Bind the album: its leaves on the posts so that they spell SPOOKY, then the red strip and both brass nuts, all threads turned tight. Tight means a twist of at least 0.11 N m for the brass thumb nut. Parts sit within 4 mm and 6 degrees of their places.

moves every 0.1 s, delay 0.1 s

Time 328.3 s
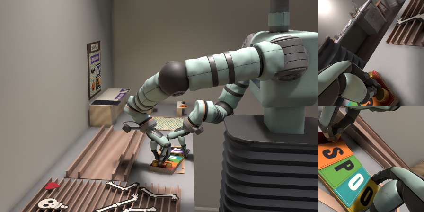C515 R519627554498600500403498526080t512494604i518586605m504586605e574599614 L505622523499600500408499538000t513459599i521461605m504463603e514542480

L502492500t499506503
L502489500i499500500
L502489500
Rt499516503i499485503 L502493500t500505503i499499500m501497501
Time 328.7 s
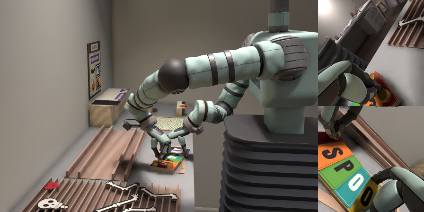C515 R519627554498600500403498526080t511494604i519586605m504586605e574599614 L505619523499600500408499538000t513460600i520461605m504463603e514540479

hold
Lt500506503
Rt501517503
L500498500t499507502i500499500
L499497500500498500500t499512503i502494502m500491503
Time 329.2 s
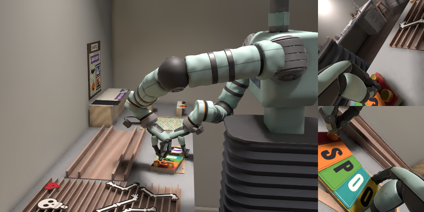C515 R519627554498600500403498526080t511493604i518586605m504586605e574599614 L505617523499600500408499538000t513459601i520459605m505462603e514539479

L498496500500495500500t498520503i503485503m500484503
L497497500500493500500t498525502i502480501m500480502
L496499500500492500500t498518501i500487500m500482501
L496499500500491500500t500509500i499490498
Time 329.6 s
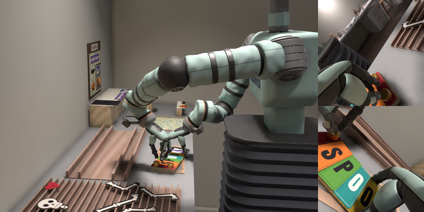C515 R519627554498600500403498525080t512493604i518586605m504586605e574599615 L504617523499600500405499531021t512478603i522445608m505445605e514539478

Rt501516503i499485503 L497498500500491500500m500495500
L497499500500492500500i499497499
L497499500500493500500
L498499500500494500500t501499501m501500500
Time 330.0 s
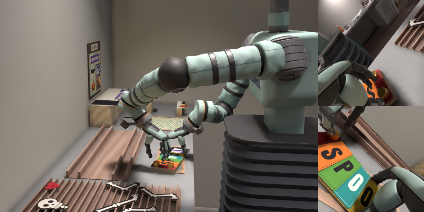C515 R519627554498600500403498525080t512493604i518586605m504586605e574599615 L502617523499600500402499519033t512484604i521438606m505438606e514539477

L498499500500495500500i499500500
Rt502516503m500496501 L499500500500497500500
L501501500
hold
